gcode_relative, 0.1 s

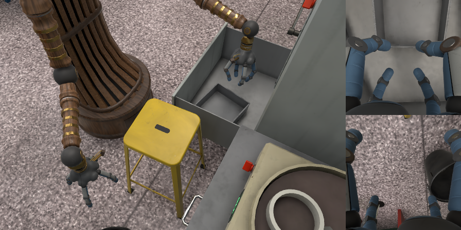R 447 -592 434, 2 0 -100, 56 -83 1, 195, tips 0 -110 179, 109 0 179, 0 109 179, -109 0 179. L 792 278 515, 11 -32 -94, -85 -53 9, 75, tips 0 47 179, 48 0 179, 0 -47 179, -48 0 179. Camera 1010 -734 1670, -29 45 -84, 85 53 -2

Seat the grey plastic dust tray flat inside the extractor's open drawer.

T1 G91 G1 X-0.1 Y-0.3 Z-8.6
T2 G91 G1 X0.0 Y0.1 Z-8.3 A0.0 B0.0 C0.0 S75.1
